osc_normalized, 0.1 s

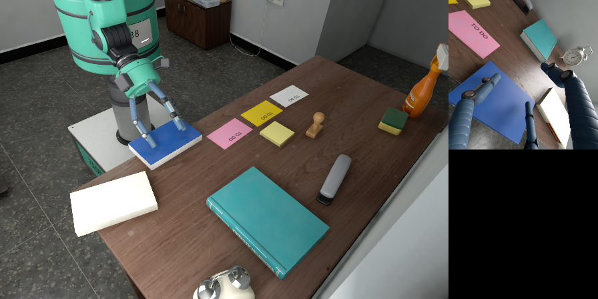R 596 -173 71, 79 0 -61, 61 0 79, 103. Camera 1091 -500 606, -48 51 -71, 70 71 5

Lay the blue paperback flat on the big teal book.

[-0.145, 0.001, -0.006, -0.003, 0.017, 0.000, -0.14]
